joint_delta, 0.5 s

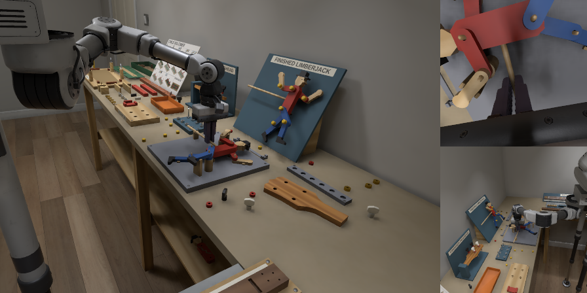R joints -54 104 99 117 81 76 -144, 673 -31 54, 0 -1 -100, -99 13 0, 6. Torso joints 637. Base. Camera 122 -712 440, 60 68 -43, 77 -64 5

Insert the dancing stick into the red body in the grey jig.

R500500500500500500500511 B500500500
